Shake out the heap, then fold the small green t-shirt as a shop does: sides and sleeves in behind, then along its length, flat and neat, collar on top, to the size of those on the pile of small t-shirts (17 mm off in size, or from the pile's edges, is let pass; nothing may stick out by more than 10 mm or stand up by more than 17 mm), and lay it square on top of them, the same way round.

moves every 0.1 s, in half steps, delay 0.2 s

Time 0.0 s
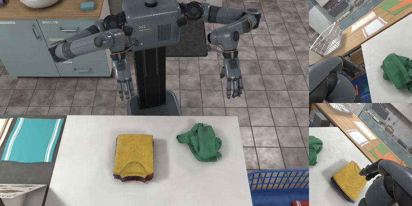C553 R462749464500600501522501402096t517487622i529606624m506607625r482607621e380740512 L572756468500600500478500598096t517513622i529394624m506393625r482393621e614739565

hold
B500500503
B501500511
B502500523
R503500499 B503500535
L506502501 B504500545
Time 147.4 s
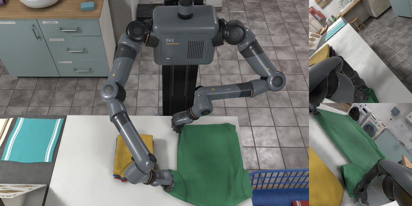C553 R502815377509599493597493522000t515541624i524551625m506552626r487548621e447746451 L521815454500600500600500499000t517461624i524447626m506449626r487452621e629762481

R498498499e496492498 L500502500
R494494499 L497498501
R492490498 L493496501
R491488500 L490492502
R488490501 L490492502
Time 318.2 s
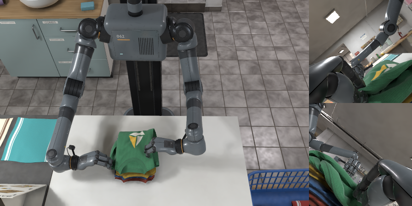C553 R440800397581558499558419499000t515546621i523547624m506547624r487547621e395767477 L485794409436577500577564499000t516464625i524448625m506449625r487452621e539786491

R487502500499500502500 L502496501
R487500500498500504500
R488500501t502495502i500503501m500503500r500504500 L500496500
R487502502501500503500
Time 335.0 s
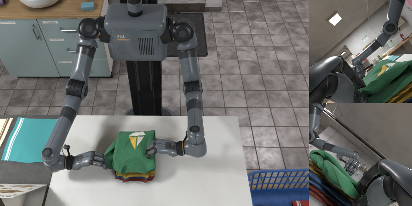C553 R435801396579561499561421500000t515532624i524545615m506543611r487556621e399768476 L485796408433574501574567499000t516464625i524448625m506449625r487452621e539786491

hold
Lt505463482i498521490m500510494r500497500
Lt502484493i500504498m500497498r499492500
Lt501507499i501486500m500485500r498482501
Lt500515499i502481499m500480500r498480501
Lt501519500i502480498m500482499r499487500
Lt500513500i501488499m500491499r499491499
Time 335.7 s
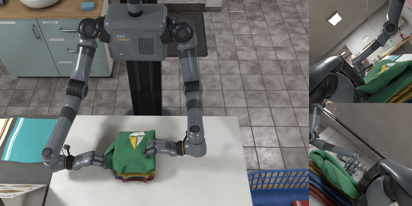C553 R435801396579561499561421500000t515532624i524545615m506543611r487556621e399768476 L485796408433574501574567499006t517464623i524442625m506440625r486441621e539786491

Lt500504500i500497500m500498500
hold
L500498500
L500496500
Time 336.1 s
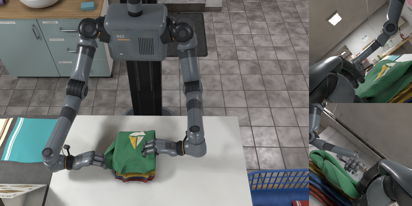C553 R435801396579561499561421500000t515532624i524545615m506543611r487556621e399768476 L485796408433574501574567499035t517478623i526427624m506428625r485429621e539786491

L502496501
L502496501
L504498502
L504498500
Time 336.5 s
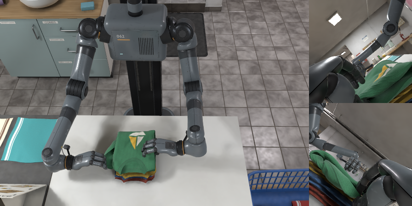C553 R435801396579561499561421500000t515532624i524545615m506543611r487556621e399768476 L486796408433574501574567499034t517478623i526428625m506428625r485428621e539786491

L509500500
L512500499
L516500500
L518498500
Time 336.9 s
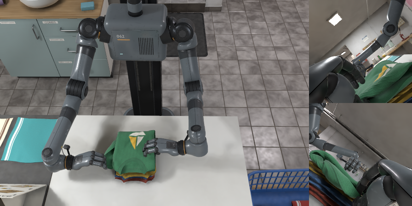C553 R435801396579561499561421500000t515532624i524545615m506543611r487556621e399768476 L487795408433574501574567499034t517479623i526428625m506428625r485428621e539786491

L520498501
L521496500
L521494500
L521492500
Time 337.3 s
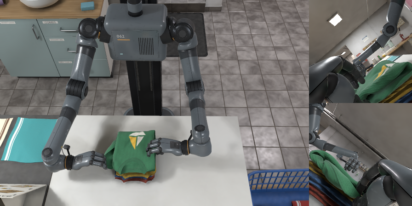C553 R435801396579561499561421500000t515532624i524545615m506543611r487556621e399768476 L491795408433574501574567499034t517479623i526428625m506428625r485428621e541785491

L519486499
L516482500
L509486500
L502492501
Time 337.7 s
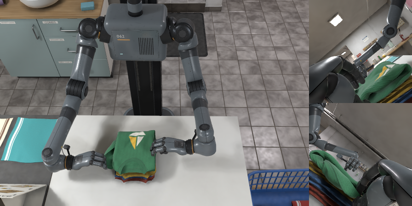C553 R435801396579561499561421500000t515532624i524545615m506543611r487556621e399768476 L495793408433574501574567499034t517479623i526428625m506428625r485428621e543785490

hold
hold
hold
L500496500499500497500t500503500i500497500m500497500r500497500
L498490499
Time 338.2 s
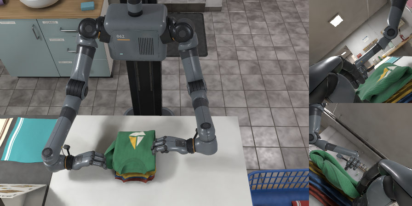C553 R435801396579561499561421500000t515532624i524545615m506543611r487556621e399768476 L496791408433574501574567499034t517479623i526428625m506428625r485428621e544784490

L498486499498500495500
L496484500499500493500
L496480500500500491500
L495480497500500491500
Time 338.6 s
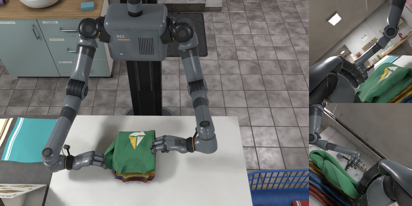C553 R435801396579561499561421500000t515532624i524545615m506543611r487556621e399768476 L496789408436577500577564499040t517481623i526425625m506425625r485425621e544784490

L492480498500500491500
L492478498501500489500
L492478498499500488500
L490478497499500486500
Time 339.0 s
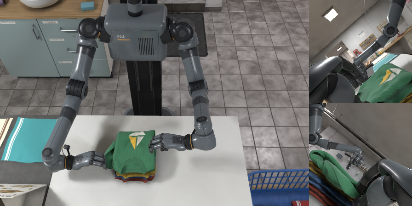C553 R435801396579561499561421500000t515532624i524545615m506543611r487556621e399768476 L495785407441581501581559499040t517481623i526425625m506425625r485425621e545783488

L486482497499500486500
L482484495500500487500
L480484496500500487500
L478486495500500484500
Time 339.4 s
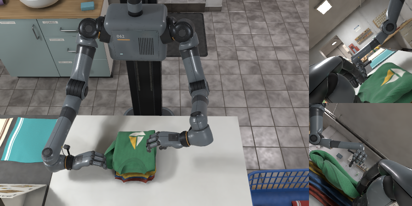C553 R435801396579561499561421500000t515532624i524545615m506543611r487556621e399768476 L492781407450586500586550499040t517481623i526425625m506425625r485425621e546780485

L475488496500500484500
L473486495499500486500
L471488496499500486500
L471490496500500484500
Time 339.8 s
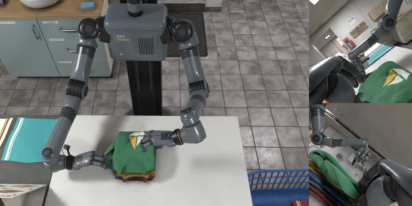C553 R435801396579561499561421500000t515532624i524545615m506543611r487556621e399768476 L488778406460592501592540499040t517481623i526425625m506425625r485425621e545777481

L469490495500500484500
L469490495500498487500
L469492495500498487500
L469494495499500486500
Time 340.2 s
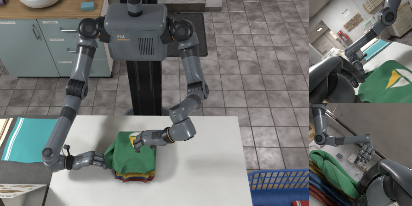C553 R435801396579561499561421500000t515532624i524545615m506543611r487556621e399768476 L481776404471596500596529498040t517481623i526425625m506425625r485425621e543774477

L471494496499500486500
L472496497499500486500
L472498497500500484500
L473498495500500484500
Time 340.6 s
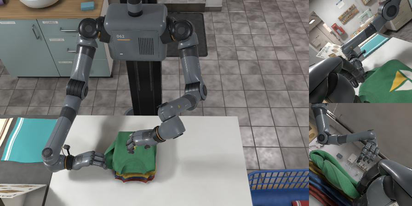C553 R435801396579561499561421500000t515532624i524545615m506543611r487556621e399768476 L475775403482598500598518499040t517481623i526425625m506425625r485425621e540770472

L473500495499500486500
L475500496500500487500
L477502497500500487500
L474502498499500486500
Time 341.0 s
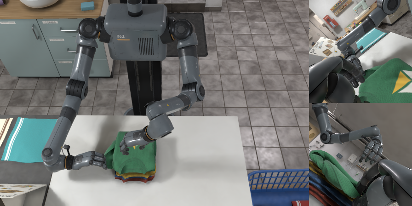C553 R435801396579561499561421500000t515532624i524545615m506543611r487556621e399768476 L469775402493600500600507499040t517481623i526425625m506425625r485425621e536766468

L474504498499500486500
L477504497499500486500
L477506497499500486500
L479506498499500486500
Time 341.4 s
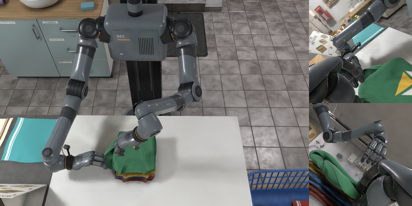C553 R435801396579561499561421500000t515532624i524545615m506543611r487556621e399768476 L464776401504600500600496498040t517481623i526425625m506425625r485425621e532762465

L481506497500500487500
L483506498499500488500
L483506498498500490500
L485506499500498491500
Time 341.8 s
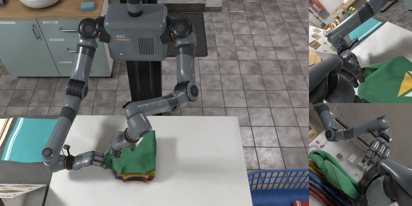C553 R435801396579561499561421500000t515532624i524545615m506543611r487556621e399768476 L460777400515599500599485498040t517481623i526425625m506425625r485425621e527758462

L487506500499500493500
L489504499499500493500
L492504498
L494504499500500496500
